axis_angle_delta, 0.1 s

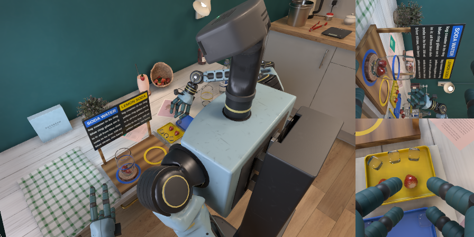R 491 -234 100, 17 58 -79, 96 -28 0, 24, tips 19 -20 131, 19 20 131, -19 20 131, -19 -21 131. L 312 308 166, 86 -51 -7, 3 -8 100, 112, tips 19 66 131, 19 -66 131, -19 -66 131, -19 66 131. Base. Camera -126 384 823, 53 -54 -65, -73 -68 -4

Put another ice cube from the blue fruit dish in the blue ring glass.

right position: 0.6 -1.5 -1.8; rotation: -0.93 -0.36 -0.08 0.4; gripper: 2.5; thumb: 0.0 -0.1 0.0; index: 0.0 0.0 0.0; middle: 0.0 0.0 0.0; ring: 0.0 0.0 0.0
left position: 0.0 0.0 0.0
base: 0.0 0.0 0.0
